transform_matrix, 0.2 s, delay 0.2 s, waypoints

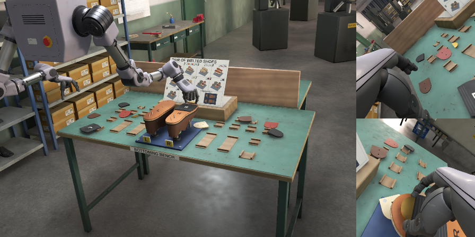R 542 -382 151, 7 0 -100, -16 -99 -1, 30, tips 15 15 124, 23 75 126, 5 44 68, -12 41 60, -27 38 55. L 306 289 220, 16 0 -99, -97 18 -16, 96, tips 15 10 124, 25 -100 126, 5 -104 126, -11 -40 66, -27 -37 59. Base. Camera -1088 -1157 837, 81 43 -40, 44 -89 -7
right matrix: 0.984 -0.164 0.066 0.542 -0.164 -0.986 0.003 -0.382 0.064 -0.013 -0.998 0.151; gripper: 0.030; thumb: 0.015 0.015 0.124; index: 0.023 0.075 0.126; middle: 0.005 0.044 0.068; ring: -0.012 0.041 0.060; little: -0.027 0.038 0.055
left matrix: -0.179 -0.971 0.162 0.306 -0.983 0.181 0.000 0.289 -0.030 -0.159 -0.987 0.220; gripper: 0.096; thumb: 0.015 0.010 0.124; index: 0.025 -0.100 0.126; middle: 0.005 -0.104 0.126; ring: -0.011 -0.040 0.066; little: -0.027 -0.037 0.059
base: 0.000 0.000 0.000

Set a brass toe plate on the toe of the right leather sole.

right matrix: 0.984 -0.164 0.072 0.545 -0.164 -0.986 0.000 -0.383 0.071 -0.012 -0.997 0.145; gripper: 0.016; thumb: 0.016 0.021 0.124; index: 0.023 0.070 0.125; middle: 0.005 0.044 0.069; ring: -0.011 0.041 0.060
left index: 0.025 -0.104 0.125; little: -0.027 -0.037 0.060
